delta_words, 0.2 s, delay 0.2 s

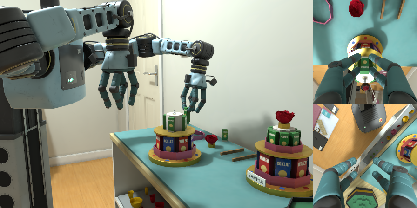R -99 121 711, 0 100 0, 46 0 89, 35, tips 19 -26 131, 19 25 131, -19 26 131, -19 -26 131. L 130 203 1018, -19 98 -9, 41 0 -91, 15, tips 18 16 131, 19 -16 131, -19 -17 131, -19 17 131. Base. Camera 398, 0 18 98, 100 2 0

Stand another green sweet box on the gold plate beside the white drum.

R right 0 open 1t500501500i500500500m500500500r500501500 L down 9 near 3 tipleft 1 open 1t500500500i500500500m500507497r500493498 B500500500
